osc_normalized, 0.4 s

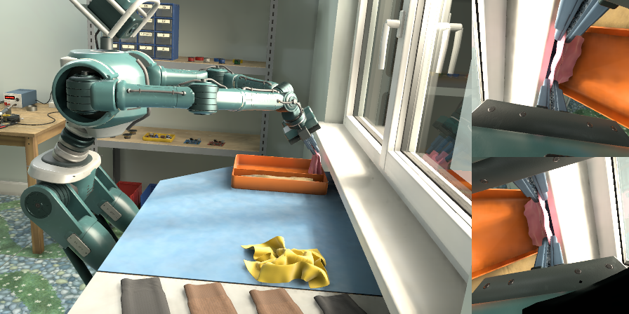R 700 91 856, 55 31 -78, 82 1 58, 3. L 700 180 855, 57 -6 -82, -82 -2 -57, 4. Base. Camera 524 -1411 1242, -5 96 -28, 100 7 6

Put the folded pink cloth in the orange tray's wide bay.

[-0.153, 0.009, -0.117, 0.000, 0.072, 0.000, 1.00, -0.149, 0.006, -0.113, 0.002, 0.073, 0.002, 1.00, 0.000, 0.000, 0.000]
